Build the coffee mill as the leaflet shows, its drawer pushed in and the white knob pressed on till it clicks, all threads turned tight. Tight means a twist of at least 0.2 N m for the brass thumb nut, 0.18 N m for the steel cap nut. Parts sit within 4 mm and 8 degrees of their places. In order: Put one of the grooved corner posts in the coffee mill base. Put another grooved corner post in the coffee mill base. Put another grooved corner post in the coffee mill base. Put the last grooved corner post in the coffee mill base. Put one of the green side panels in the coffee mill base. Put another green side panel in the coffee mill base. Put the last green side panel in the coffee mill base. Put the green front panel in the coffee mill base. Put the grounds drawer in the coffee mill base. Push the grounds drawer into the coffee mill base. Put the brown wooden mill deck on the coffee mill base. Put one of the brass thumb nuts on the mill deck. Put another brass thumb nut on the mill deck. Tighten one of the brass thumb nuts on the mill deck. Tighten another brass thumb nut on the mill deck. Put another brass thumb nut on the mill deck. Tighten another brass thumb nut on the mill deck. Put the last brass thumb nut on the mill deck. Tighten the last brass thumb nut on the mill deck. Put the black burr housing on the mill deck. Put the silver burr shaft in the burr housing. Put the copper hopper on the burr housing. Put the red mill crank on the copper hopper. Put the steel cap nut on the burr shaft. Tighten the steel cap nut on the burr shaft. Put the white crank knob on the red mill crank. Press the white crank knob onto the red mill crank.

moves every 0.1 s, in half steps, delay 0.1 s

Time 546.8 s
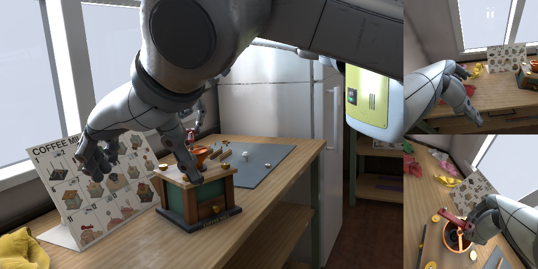C513 R489551501498600498400498494018t516532634i525567635m507567635r489546560e536483587 L483530356508586551594510468104t509510633i525388635m506387635r489387631e585516310

R501496502497498499500t500525491m499489495
R501494502494494502500t500525491
R501496502494494502500t500525491
R502502503t500525491
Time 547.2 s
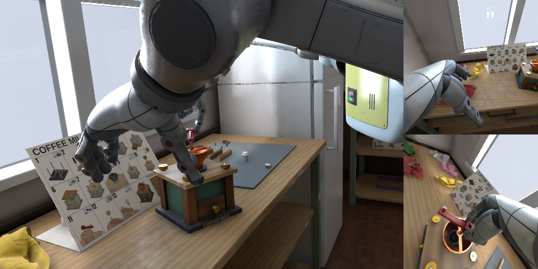C513 R489550500498600496400498492018t516532634i525567635m507567635r489546560e537483588 L483530356508586551594510468104t509510633i525388635m506387635r489387631e585516310

Rt500525491
Rt500525491
Rt500525491
R503498501t500525491
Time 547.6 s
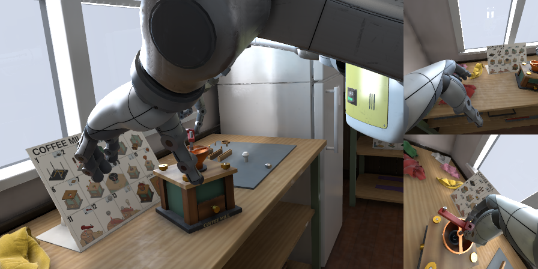C513 R488551500498600495400498490018t516532634i525567635m506567635r489546560e538484589 L483530356508586551594510468104t509510633i525388635m506387635r489387631e585516310

Rt500525491
Rt500525491
R502500499502498499500t500525491
R502504499t499525491
R503508501t499525491
R502510503t499525491
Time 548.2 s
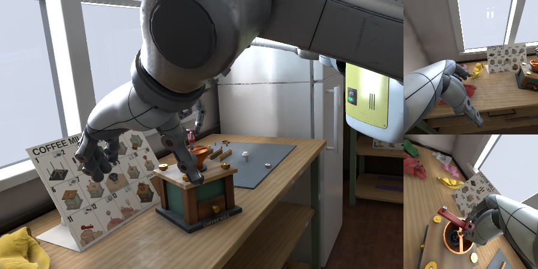C513 R488551500499600495401498489018t516532634i525567635m506567635r489546560e537484588 L483530356508586551594510468104t509510633i525388635m506387635r489387631e585516310

R502510503t499525491
R503510501t499525491
R503508501t499525491
R502508503t499525491
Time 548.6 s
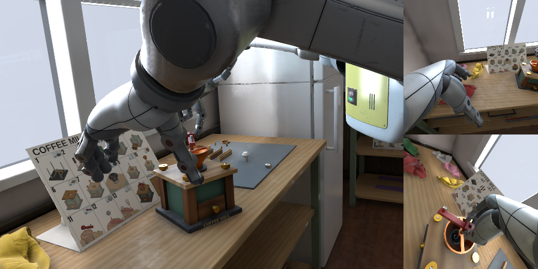C513 R488554500499600495401498490018t516532634i525567635m506567635r489546560e536486588 L483530356508586551594510468104t509510633i525388635m506387635r489387631e585516310

R502510503t499525491
R504510502t499525491
R503510501t499525491
R501510502t499525491
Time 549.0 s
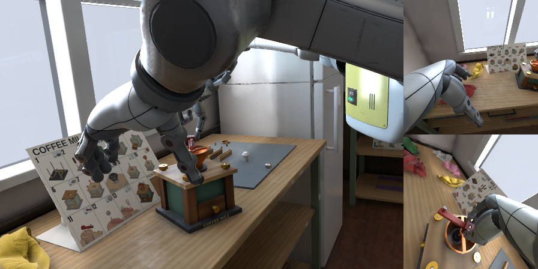C513 R489556500499600495401498489018t516532634i525567635m506567635r489546560e536487588 L483530356508586551594510468104t509510633i525388635m506387635r489387631e585516310

R501510502t499525491
R504508502t499525491
R504508502t498525491
Rt498525491
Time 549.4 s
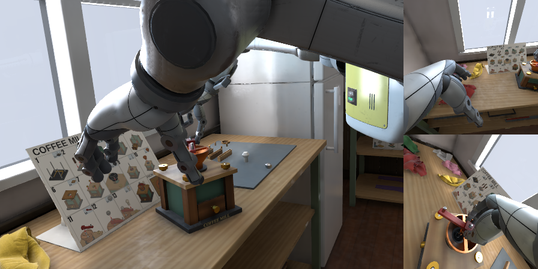C513 R489559500499600495401498490018t516532634i525567635m506567635r489546560e536488588 L483530356508586551594510468104t509510633i525388635m506387635r489387631e585516310

R501502502t498525491
Rt498525491
Rt498525491
R501498502t498525491m500490496
Rt498525491
Rt498525491
Rt498525491
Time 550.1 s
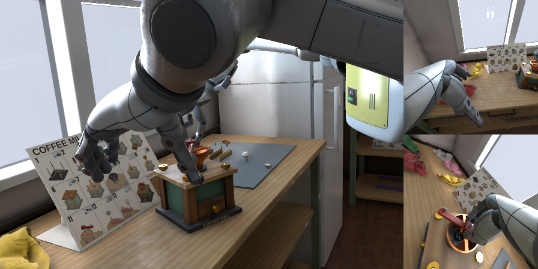C513 R488559500499600495401498490018t516532634i525566635m507566635r489546560e535489588 L483530356508586551594510468104t509510633i525388635m506387635r489387631e585516310

Rt498525491
R502500503t499513496i499494498m500495498
R504502502t500499500i500499500m500499500
Ri500501500m500501500
hold
Rt500500499i500501500m500501500
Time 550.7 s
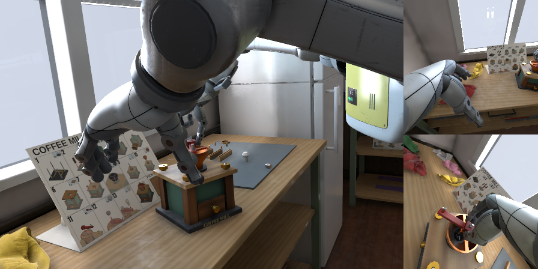C513 R489559500499600495401498490022t515530634i526568636m507568635r489546560e535489588 L483530356508586551594510468104t509510633i525388635m506387635r489387631e585516310

Rt500499500i500501500m500501500
Rt499496500i500505500m500505500r500500501
Rt499495501i500507500m500507500r500498505
Rt500497500r500499506
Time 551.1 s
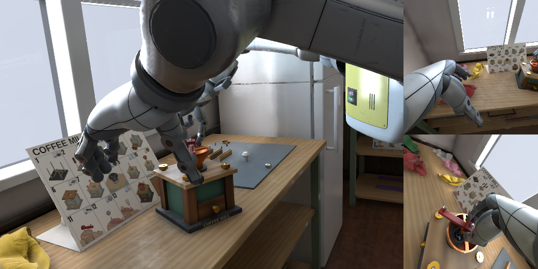C513 R489559500499600495401498490028t515527634i526571636m507571635r489546561e535489588 L483530356508586551594510468104t509510633i525388635m506387635r489387631e585516310

Ri500502500r500499506
Rt500501500r500499506
hold
Rr500499503
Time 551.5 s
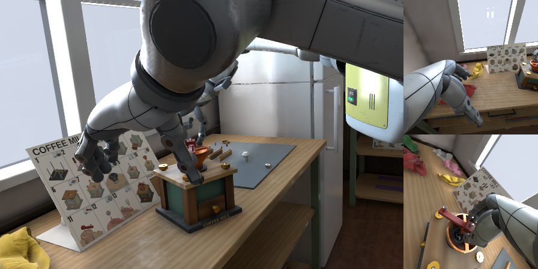C513 R489559500499600495401498489033t514526634i526575636m507576636r489544569e535489588 L483530356508586551594510468104t509510633i525388635m506387635r489387631e585516310

hold
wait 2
R501488502
R502470503
R502456503
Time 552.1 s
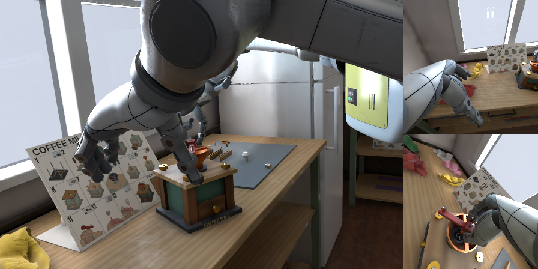C513 R489559500499600495401498489033t515526634i526575636m507576636r489543571e536488588 L483530356508586551594510468104t509510633i525388635m506387635r489387631e585516310

R503452501
R503462501
hold
hold
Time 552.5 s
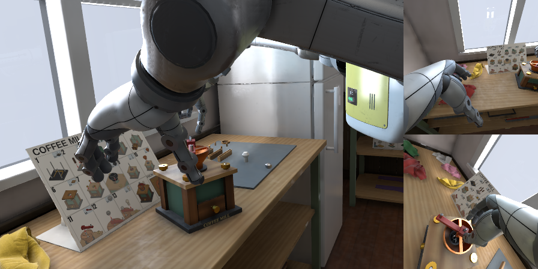C513 R489550500498600495401498489033t515526634i526575636m507576636r489543571e537484589 L483530356508586551594510468104t509510633i525388635m506387635r489387631e585516310

hold
hold
hold
Li499500500m500507500r500502500
Li496500500m499528494r499521500
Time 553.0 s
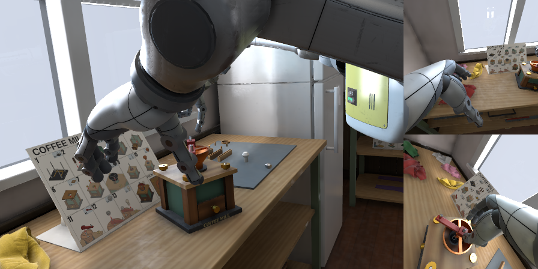C513 R489550500499600495401498490033t515526634i526575636m507576636r489543571e537484589 L483530356508586551594510468104t509510633i525388635m506387635r489387631e585516310

Li493500500m499554474r499555485
Li493500500m500554451r500562458
Lm501532458r501542444
Lm501509478r502514459
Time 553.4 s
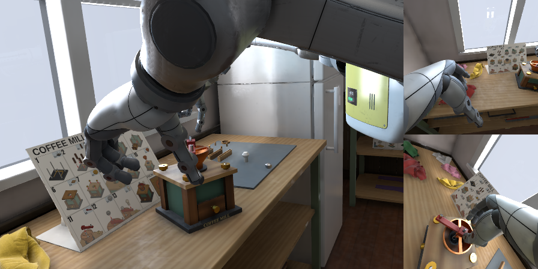C513 R489550500499600495401498489033t515526634i526575636m507576636r489543571e537484589 L483530356508586551594510468078t509510633i518388635m505443608r488443614e585516310

Lm501502492
Lm500501494r501500494
Lr500500498
Lm500500498
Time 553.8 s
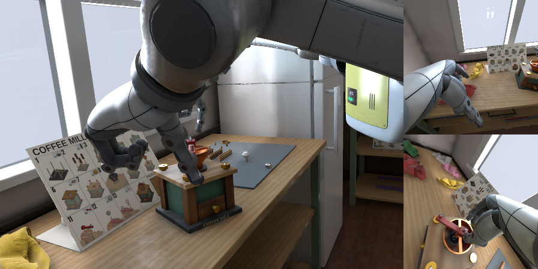C513 R489550500499600495401498490033t515526634i526575636m507576636r489543571e537484589 L483530356508586551594510468074t509510633i517388634m507453582r490457572e585516310

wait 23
Rt500499500i500502500m499499499
Rt498491501i498511502m499490494
Rt496479502i495524502m498479477
Rt495470499i495531499m499474458
